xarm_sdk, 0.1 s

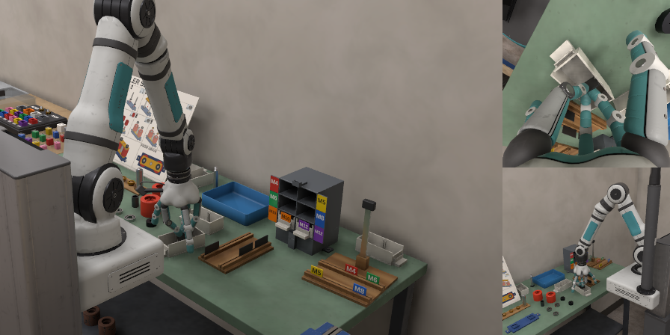R 425 139 50, 5 -2 -100, 98 -18 5, 0, tips 0 -7 146, 89 -29 145, 6 6 148, -6 7 148, -89 -29 145. Base. Camera -561 -976 852, 69 62 -38, 68 -73 4
arm.set_servo_cartesian([425.2, 138.5, 50.3, 177.0, 0.4, 79.6])
arm.set_gripper_position(0)
arm.move_thumb(0.0, -6.5, 146.3)
arm.move_index(89.4, -29.3, 144.7)
arm.move_middle(5.8, 6.4, 147.8)
arm.move_ring(-5.9, 6.5, 147.7)
arm.move_little(-89.3, -29.1, 144.8)
base.move(0.0, 0.0, 0.0)

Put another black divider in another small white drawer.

arm.set_servo_cartesian([425.1, 137.6, 40.1, 177.2, 0.0, 79.5])
arm.move_thumb(0.0, 7.1, 137.6)
arm.move_index(90.3, -29.5, 144.8)
arm.move_middle(-4.5, -5.8, 138.1)
arm.move_ring(4.2, -6.2, 137.9)
arm.move_little(-89.8, -29.3, 144.7)
